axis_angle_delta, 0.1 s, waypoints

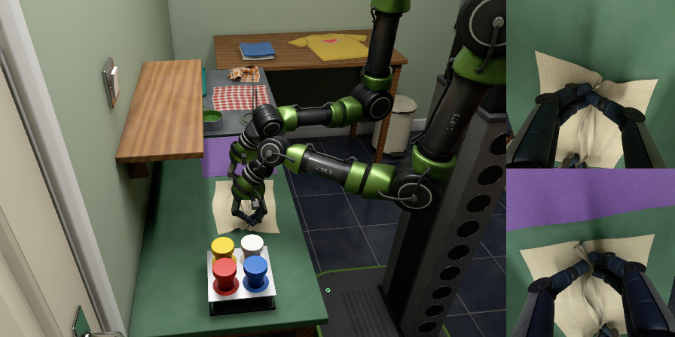R 472 -154 14, -2 0 -100, -99 10 2, 0, tips 0 -10 141, 12 5 143, -12 5 143. L 479 20 16, -2 0 -100, 100 4 -2, 0, tips 0 2 140, 12 -7 145, -12 -7 144. Base. Camera 563 868 800, -9 -81 -58, -99 12 -1

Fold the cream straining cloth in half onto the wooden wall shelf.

right position: 0.1 0.0 0.8; rotation: 0.76 -0.38 -0.52 0.3; gripper: 0.0; thumb: 0.0 0.9 -0.3; index: 0.0 -1.0 -0.3; middle: 0.0 -0.9 -0.3
left position: 0.0 0.1 0.6; rotation: 0.92 0.38 -0.15 0.1; thumb: 0.0 -0.9 -0.4; index: 0.0 1.2 -0.5; middle: 0.0 1.2 -0.5
base: 0.0 0.1 0.0
